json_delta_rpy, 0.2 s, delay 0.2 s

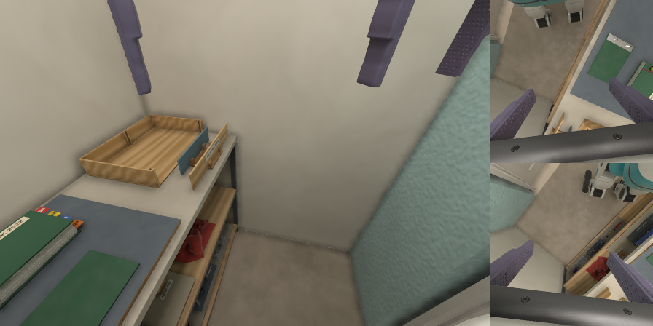R 315 -309 455, 0 0 -100, 0 100 0, 128. L 368 64 457, 0 0 -100, 0 100 0, 128. Base. Head -20 37. Camera 152 -30 502, 75 -28 -60, -35 -94 0

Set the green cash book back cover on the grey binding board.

{"base": {"forward": 0.0, "left": 0.0, "turn_left": 7.2}}
